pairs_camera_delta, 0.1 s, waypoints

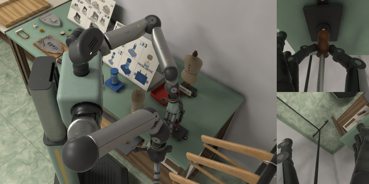R 66 298 1184, -4 66 75, -8 -75 66, 126, tips 0 -75 145, 23 74 147, 0 74 147, -23 74 147. L 217 165 1591, 19 82 54, 74 -48 47, 19, tips 0 19 144, 23 -78 145, 0 -17 146, -23 -78 145. Base. Camera 1381, 4 -67 -74

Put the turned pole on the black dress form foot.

R: position x=+0 y=+0 z=+0 rotation rx=-0.4 ry=+0.2 rz=-0.2 index index_x=+0 index_y=+0 index_z=+0 | L: position x=+2 y=+9 z=+7 rotation rx=-1.0 ry=-0.8 rz=+0.6 grip=-15 thumb thumb_x=+0 thumb_y=-24 thumb_z=-12 index index_x=+0 index_y=+0 index_z=+0 middle middle_x=+0 middle_y=+38 middle_z=-23 ring ring_x=+0 ring_y=+0 ring_z=+0 | base forward=+0 left=+0 turn_left=+0.0
